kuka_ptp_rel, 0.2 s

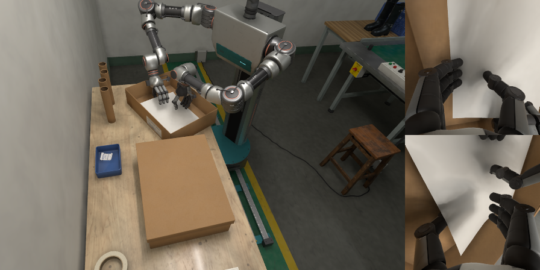R joints 92 57 -124 124 72 -25 -12, 522 -178 46, 19 58 -79, 6 80 60, 64, tips 0 -41 145, 23 40 146, 0 40 146, -23 40 146. L joints 71 2 -90 90 -118 88 84, 442 -90 26, 17 -2 -99, 98 -7 17, 39, tips 0 30 145, 23 -26 146, 0 -27 146, -23 -28 146. Torso joints 702. Base. Camera 1226 753 1022, -53 -43 -73, -70 71 9

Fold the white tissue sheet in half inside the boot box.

R: PTP_REL {A1 0.21, A2 -0.12, A3 -0.08, A4 0.18, A5 0.68, A6 -0.28, A7 -0.47}
R: GRIP(62.9)
L: PTP_REL {A1 -0.19, A2 0.02, A3 0.25, A4 -0.25, A5 0.88, A6 0.13, A7 -0.40}
L: GRIP(42.0)
